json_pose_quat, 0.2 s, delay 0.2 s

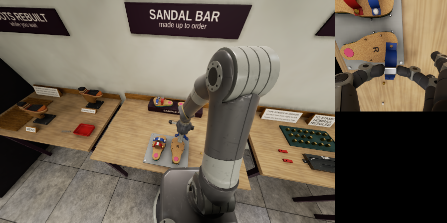R 418 44 957, 1 0 -100, 94 -35 1, 23, tips 0 -25 158, 30 96 175, 0 21 160, -30 99 175. Base. Camera 17 156 1701, 65 -1 -76, -1 -100 0
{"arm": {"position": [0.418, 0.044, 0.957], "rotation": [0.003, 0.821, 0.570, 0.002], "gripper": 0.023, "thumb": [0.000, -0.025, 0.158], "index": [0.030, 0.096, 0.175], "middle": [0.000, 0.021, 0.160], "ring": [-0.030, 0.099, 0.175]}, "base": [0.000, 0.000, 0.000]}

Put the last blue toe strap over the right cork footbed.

{"arm": {"position": [0.397, 0.061, 0.934], "rotation": [-0.003, 0.769, 0.639, 0.003], "gripper": 0.008, "thumb": [0.000, -0.022, 0.156], "index": [0.030, 0.095, 0.175], "middle": [0.000, 0.015, 0.158]}}
